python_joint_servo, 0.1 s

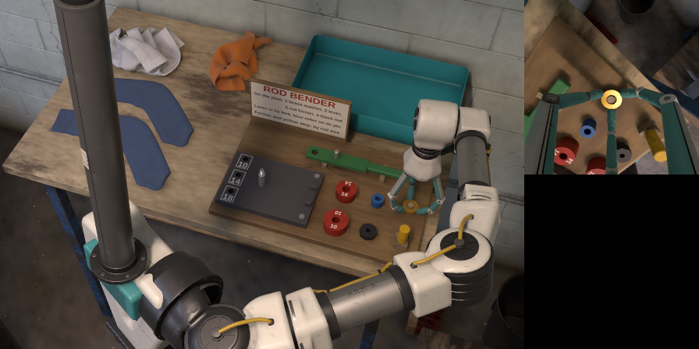R joints 105 29 -108 70 -78 80 -3, 656 -119 37, 0 0 -100, -74 -67 0, 32, tips 0 -23 199, 20 11 199, -19 11 199. Torso joints 271. Camera -170 -567 1330, 39 46 -80, 75 -66 -1
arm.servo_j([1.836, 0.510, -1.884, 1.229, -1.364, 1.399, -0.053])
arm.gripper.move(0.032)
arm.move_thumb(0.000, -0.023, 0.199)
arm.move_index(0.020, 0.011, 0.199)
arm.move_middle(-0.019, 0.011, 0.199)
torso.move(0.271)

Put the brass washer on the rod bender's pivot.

arm.gripper.move(0.016)
arm.move_thumb(0.000, -0.011, 0.196)
arm.move_index(0.005, 0.003, 0.195)
arm.move_middle(-0.007, 0.004, 0.196)
